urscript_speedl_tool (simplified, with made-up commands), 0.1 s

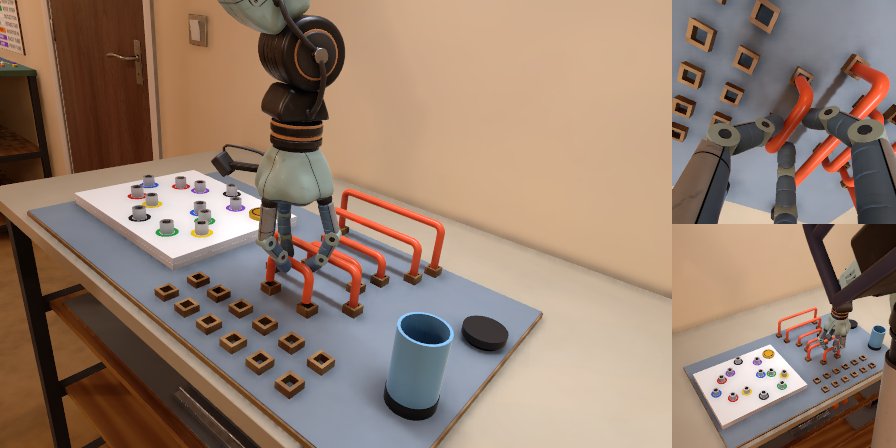R -32 285 522, 1 100 0, 66 -1 75, 24, tips 0 -9 146, 21 15 147, -21 15 147. Base. Camera 362, 4 40 91, 100 -9 0

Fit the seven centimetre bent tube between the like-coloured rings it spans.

speedl(in_tool([0.049, -0.001, -0.115, -0.02, -0.01, 0.59]), a=5)
rq_move(238)
set_thumb([0.000, 0.000, 0.000])
set_index([0.000, 0.000, 0.000])
set_middle([0.000, 0.000, 0.000])
set_base([0.000, 0.000, 0.00])
